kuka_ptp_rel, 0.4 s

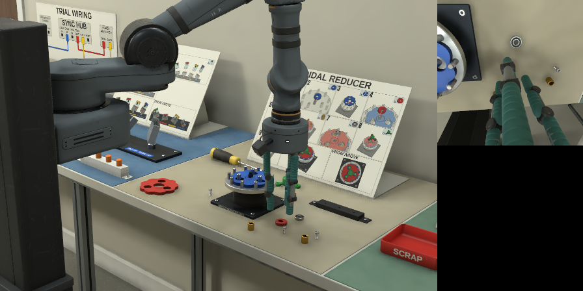R joints 31 1 51 125 1 5 -78, 448 -240 51, 1 0 -100, 68 -73 0, 40. Torso joints 893. Base. Camera -650 -1079 655, 69 65 -32, 69 -72 1

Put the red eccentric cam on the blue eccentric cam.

PTP_REL {A1 0.21, A2 -0.42, A3 5.49, A4 -2.02, A5 3.43, A6 -4.01, A7 -0.41}
